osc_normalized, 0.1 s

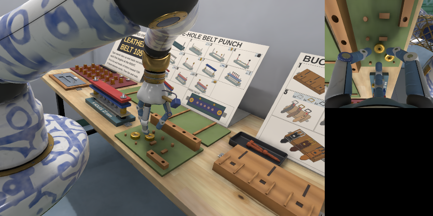R 403 -53 54, 0 1 -100, -87 50 1, 40, tips 0 -28 147, 24 14 147, -24 14 147. Base. Camera 29 -448 386, 66 61 -44, 72 -69 10

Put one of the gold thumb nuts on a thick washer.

[-0.002, -0.011, -0.051, 0.000, 0.000, 0.000, 0.43, 0.000, 0.000, 0.000, 0.000, 0.000, 0.000, 0.000, 0.000, 0.000, 0.000, 0.000, 0.000]
